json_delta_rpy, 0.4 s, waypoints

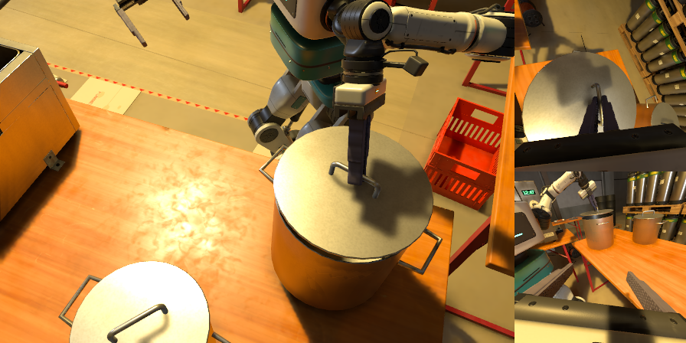R 470 -45 252, -28 88 -38, 95 20 -25, 128. L 262 627 335, 16 53 -83, 74 50 46, 9. Camera 575 948 921, -21 -54 -81, -93 36 0

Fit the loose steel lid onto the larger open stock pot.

{"right": {"position": {"x": -0.1, "y": -0.4, "z": 0.1}}, "left": {"position": {"x": 1.5, "y": -1.3, "z": -13.8}, "rotation": {"roll": 0.1, "pitch": -0.1, "yaw": 0.0}, "grip": 0.00}}
